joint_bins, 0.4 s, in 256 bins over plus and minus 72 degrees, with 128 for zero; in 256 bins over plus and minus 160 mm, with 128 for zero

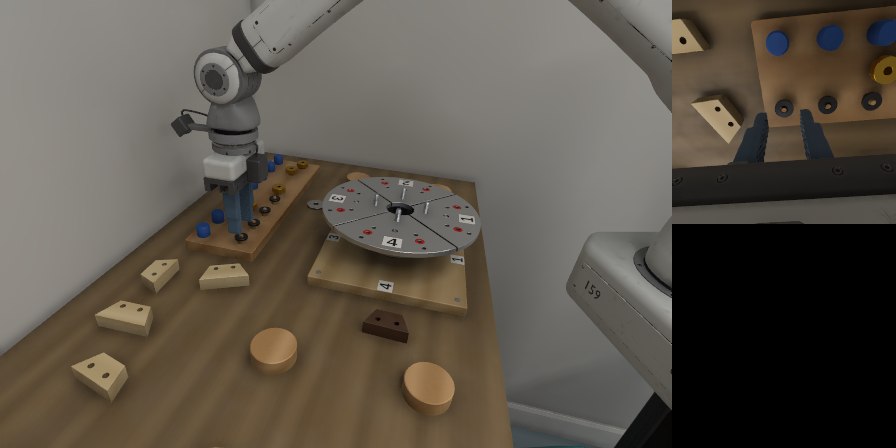R joints 20 51 78 0 51 -1, 663 -224 62, 0 0 -100, -33 -95 0, 32. Torso joints 554. Base. Camera 575 338 388, -10 -86 -51, -99 9 6

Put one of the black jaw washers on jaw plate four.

128 130 128 128 126 128 75 128 128 128 128
